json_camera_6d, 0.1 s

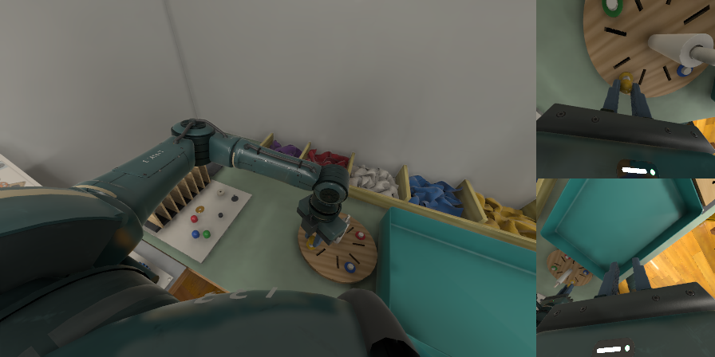R 466 127 198, -1 74 68, 56 57 -61, 24. L 122 164 489, 0 73 68, 55 57 -61, 20. Base. Head 26 43. Camera 1329, 0 -73 -68
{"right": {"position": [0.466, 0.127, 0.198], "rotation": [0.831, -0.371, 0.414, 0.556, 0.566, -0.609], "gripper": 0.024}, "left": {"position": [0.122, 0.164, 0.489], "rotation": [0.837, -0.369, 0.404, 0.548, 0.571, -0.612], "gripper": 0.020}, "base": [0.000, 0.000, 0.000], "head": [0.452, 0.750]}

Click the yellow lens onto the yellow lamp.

{"right": {"position": [0.466, 0.127, 0.199], "rotation": [0.831, -0.371, 0.414, 0.556, 0.567, -0.608], "gripper": 0.024}, "left": {"position": [0.124, 0.167, 0.492], "rotation": [0.837, -0.370, 0.403, 0.547, 0.571, -0.612], "gripper": 0.000}, "base": [0.000, 0.000, 0.000], "head": [0.450, 0.747]}
